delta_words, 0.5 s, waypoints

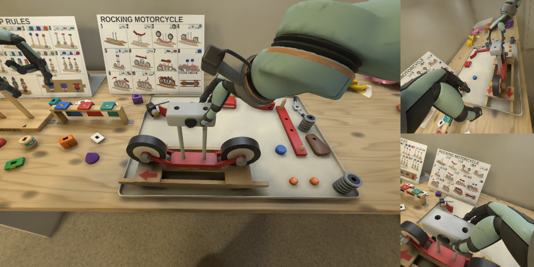R 10 220 249, -50 87 -2, 6 6 100, 38, tips 12 13 106, 21 64 106, 3 65 105. L -297 165 256, 24 94 -25, -71 0 -70, 22, tips 13 -15 104, 12 -63 105, 6 -36 62. Base. Head 0 31. Camera 450, 0 75 66, 100 0 0

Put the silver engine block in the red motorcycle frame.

R left 1 down 11 close 14t502529494i498487497m500486495 L open 1t500500500i500499500m500500500 B500500500
